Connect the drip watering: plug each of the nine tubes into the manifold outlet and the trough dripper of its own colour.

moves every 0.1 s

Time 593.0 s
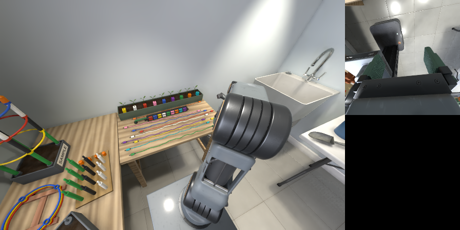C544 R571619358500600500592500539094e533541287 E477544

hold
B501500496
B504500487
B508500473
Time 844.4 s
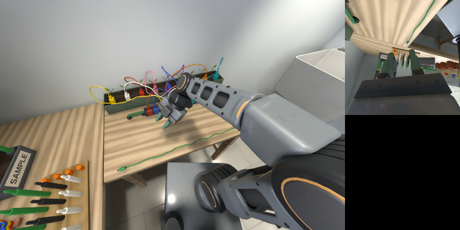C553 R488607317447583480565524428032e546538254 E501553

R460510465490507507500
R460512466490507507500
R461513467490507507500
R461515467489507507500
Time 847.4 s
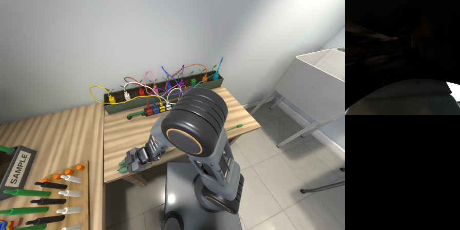C553 R441650284418550471534500406024e511547282 E501553

hold
hold
hold
hold
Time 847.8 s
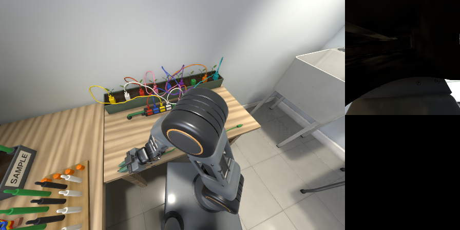C553 R442650283419550470534500406014e511547281 E501553

hold
hold
R500491501
R501479502
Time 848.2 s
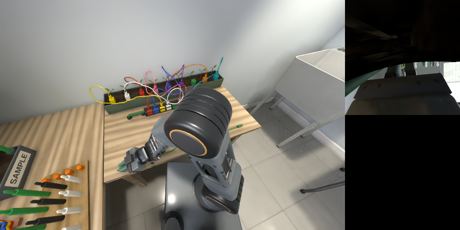C553 R442647284419550471534500406013e513546281 E501553

R503466503504497498500
R504459506507494496500
R507453511511491495500
R512451515514489494500
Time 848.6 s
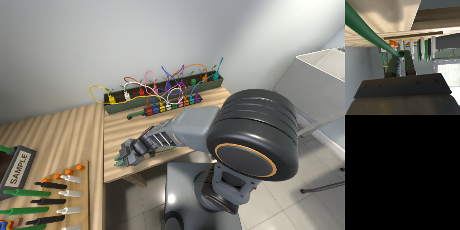C553 R444630287424558470543509410013e528540272 E501553

R517454520515488493500
R521458525515489492500
R524465529515489492500
R527469532515488492500
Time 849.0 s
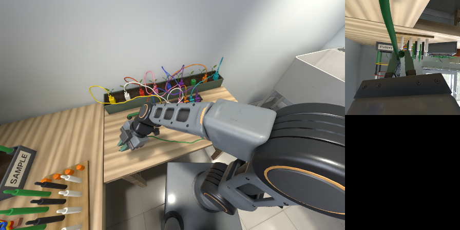C553 R453613298436572473558522422013e542538264 E501553

R529475534515488492500
R530480535515488492500
R532484535515488493500
R533488536515488493500
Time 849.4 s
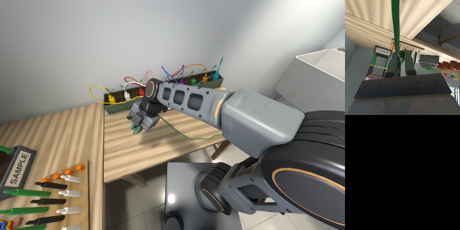C553 R466604312448583480573531438013e544538261 E501553

R532491536515488492500
R532494537515488492500
R533496537514488492500
R533497537514488492500
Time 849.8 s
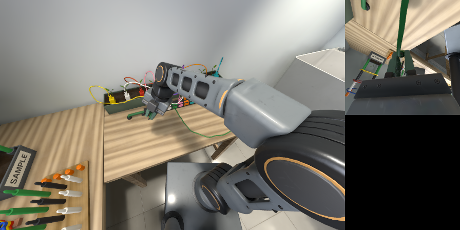C553 R479601328460591491585533458013e543538261 E501553

R532498536515488492500
R532500537515488492500
R532501537515488492500
R531502538515488493500
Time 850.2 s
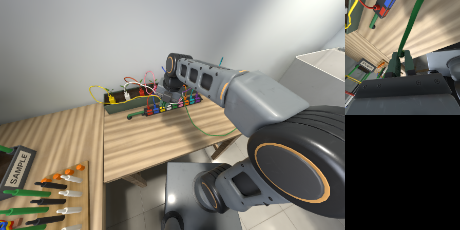C553 R493601343470595505593530480013e542538264 E501553

R530503538515487493500
R529505538515487492500
R527509539515488492500
R524513539515488492500
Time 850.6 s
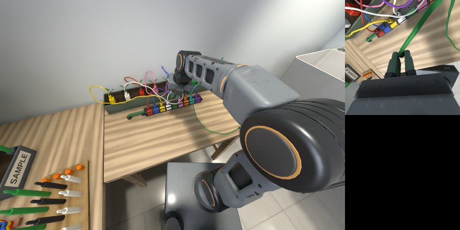C553 R505603359478595522598522502013e541538268 E501553

R516522538514488493500
R507530536515488493500
R498539531515488493500
R493544525515488493500
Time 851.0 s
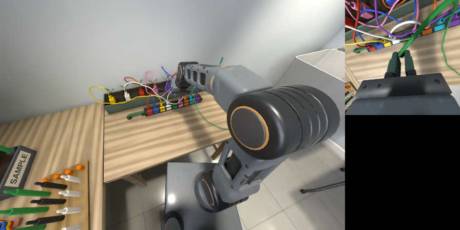C553 R507615373483591538597509522013e539539277 E501553

R492544518513489493500
R493540513510491495500
R495533509506495497500
R496527506
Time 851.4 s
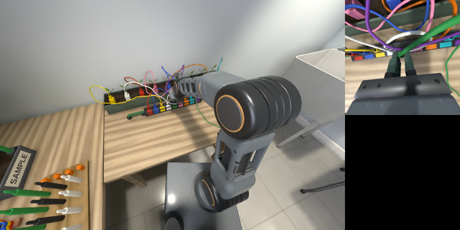C553 R505630378484586548595500532013e536541285 E501553

R498516502
hold
hold
R500500500
R500501501
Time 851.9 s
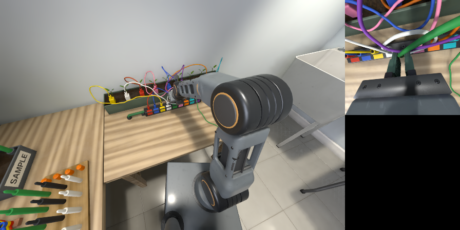C553 R505633379484586548595500532013e535542288 E501553

R500506505499500501500
R499511510499500502500
R499512509499500502500
R499510505
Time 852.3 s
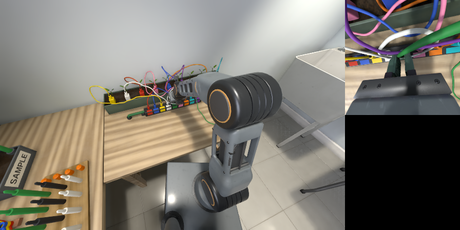C553 R504636382482587546595502532013e534544292 E501553

R499506502
R499505502
R500505501
R501507500
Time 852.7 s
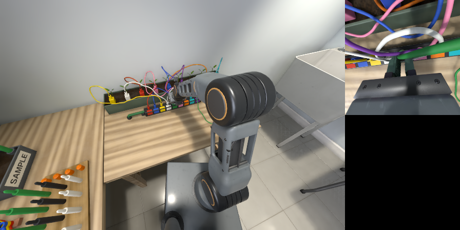C553 R504638383482587547595502532013e533545294 E501553

hold
hold
R500503500
hold
R500504500
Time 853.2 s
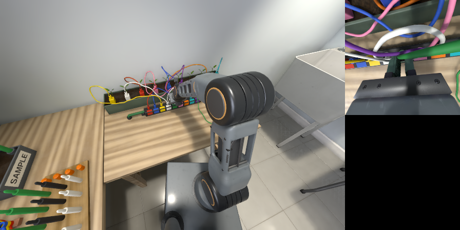C553 R504639383482586547595502532013e533545294 E501553

R500507499
R501510498497500499500
R501513498
R501517498496500499500
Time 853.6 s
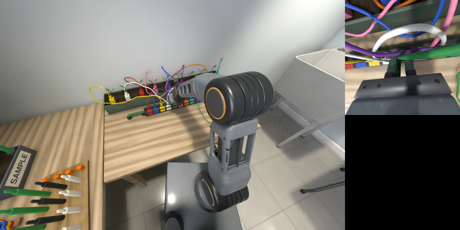C553 R504640383482586547595502532013e533545295 E501553

R501519498496500499500
R501519498495500499500
R501521498
R501522498
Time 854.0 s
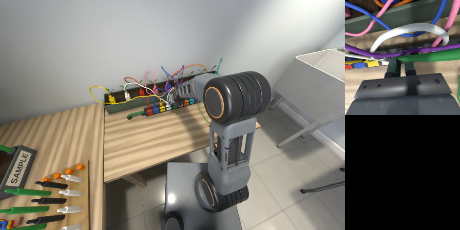C552 R504641383482586547595502532013e533546297 E501553

R501523498494500498500
R501522498
R501517498495500499500
R501511498497500500500
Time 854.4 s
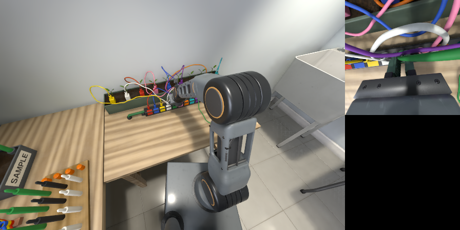C552 R504641383482586547595502533013e533546296 E501553

R501505499498501500500
R500501499499501500500
R500500499
hold
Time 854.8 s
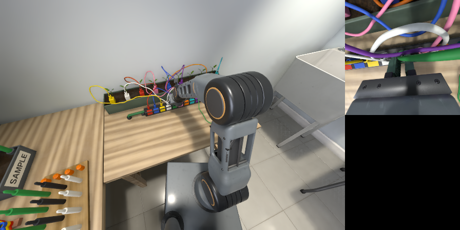C553 R504641382482586547595502532013e533545295 E501553

hold
R501500499500500500519
hold
hold
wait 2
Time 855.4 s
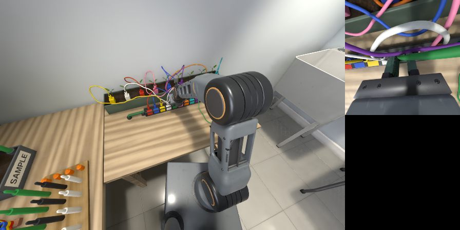C553 R504641382482586547595502532026e533545295 E501553

hold
hold
hold
hold
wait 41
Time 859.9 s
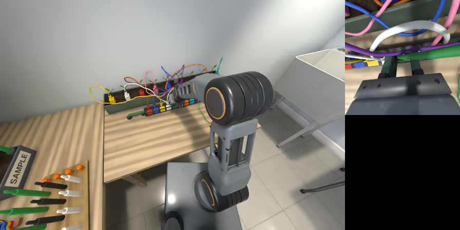C553 R504641382482586547595502532032e533545295 E501553

R501497498
R503491493
R505483486499499499500
R508477481498498498500
